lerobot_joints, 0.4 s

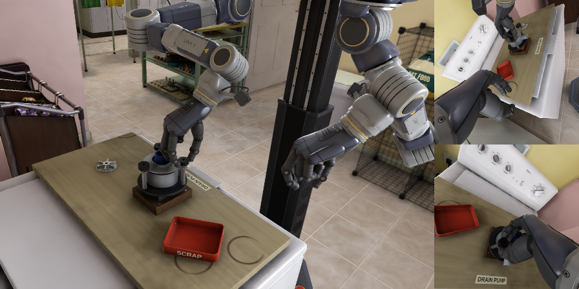R joints 3 78 -95 92 41 -95 103, 473 41 143, 0 0 -100, 97 -25 0, 22, tips 15 28 124, 24 65 125, 6 65 125, -10 40 66, -21 39 60. L joints 92 41 -68 117 73 -95 -35, 366 295 172, 0 0 -100, -71 70 0, 27, tips 15 -26 124, 24 -68 125, 6 -68 125, -10 -40 66, -21 -39 59. Torso joints 725. Base. Camera 913 550 567, -64 -59 -49, -71 70 7
{"right_j1.pos": 3.4, "right_j2.pos": 77.7, "right_j3.pos": -94.6, "right_j4.pos": 91.7, "right_j5.pos": 41.3, "right_j6.pos": -94.7, "right_j7.pos": 103.3, "right_grip.pos": 23, "right_thumb_x.pos": 14.8, "right_thumb_y.pos": 28.3, "right_thumb_z.pos": 124.4, "right_index_x.pos": 23.6, "right_index_y.pos": 65.2, "right_index_z.pos": 125.3, "right_middle_x.pos": 6.3, "right_middle_y.pos": 64.9, "right_middle_z.pos": 125.1, "right_ring_x.pos": -10.0, "right_ring_y.pos": 39.7, "right_ring_z.pos": 66.1, "right_little_x.pos": -21.5, "right_little_y.pos": 39.1, "right_little_z.pos": 59.6, "left_j1.pos": 92.3, "left_j2.pos": 41.4, "left_j3.pos": -67.5, "left_j4.pos": 116.7, "left_j5.pos": 72.6, "left_j6.pos": -95.4, "left_j7.pos": -35.4, "left_grip.pos": 28, "left_thumb_x.pos": 15.1, "left_thumb_y.pos": -25.8, "left_thumb_z.pos": 124.2, "left_index_x.pos": 23.7, "left_index_y.pos": -68.2, "left_index_z.pos": 125.3, "left_middle_x.pos": 6.1, "left_middle_y.pos": -68.1, "left_middle_z.pos": 125.2, "left_ring_x.pos": -9.9, "left_ring_y.pos": -40.0, "left_ring_z.pos": 66.1, "left_little_x.pos": -21.0, "left_little_y.pos": -39.5, "left_little_z.pos": 59.2, "t1.pos": 724.8, "forward.pos": 0.0, "left.pos": 0.0, "turn_left.pos": 0.0}

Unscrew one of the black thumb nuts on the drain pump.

{"right_j1.pos": 17.2, "right_j2.pos": 81.3, "right_j3.pos": -99.3, "right_j4.pos": 99.4, "right_j5.pos": 44.6, "right_j6.pos": -66.6, "right_j7.pos": 70.6, "right_grip.pos": 4, "right_thumb_x.pos": 15.7, "right_thumb_y.pos": 36.4, "right_thumb_z.pos": 122.6, "right_index_x.pos": 22.8, "right_index_y.pos": 62.5, "right_index_z.pos": 124.6, "right_middle_x.pos": 6.3, "right_middle_y.pos": 60.9, "right_middle_z.pos": 124.7, "right_ring_x.pos": -10.0, "right_ring_y.pos": 40.7, "right_ring_z.pos": 64.1, "right_little_x.pos": -21.4, "right_little_y.pos": 39.1, "right_little_z.pos": 57.7, "left_j1.pos": 92.3, "left_j2.pos": 41.4, "left_j3.pos": -67.4, "left_j4.pos": 116.7, "left_j5.pos": 72.7, "left_j6.pos": -95.5, "left_j7.pos": -35.3, "left_grip.pos": 29, "left_thumb_x.pos": 15.2, "left_thumb_y.pos": -25.6, "left_thumb_z.pos": 124.2, "left_index_x.pos": 23.9, "left_index_y.pos": -68.8, "left_index_z.pos": 125.5, "left_middle_x.pos": 6.8, "left_middle_y.pos": -68.8, "left_middle_z.pos": 125.1, "left_ring_x.pos": -9.8, "left_ring_y.pos": -40.1, "left_ring_z.pos": 66.5, "left_little_x.pos": -20.6, "left_little_y.pos": -39.5, "left_little_z.pos": 59.3, "t1.pos": 724.4, "forward.pos": -0.2, "left.pos": -0.1, "turn_left.pos": 0.0}
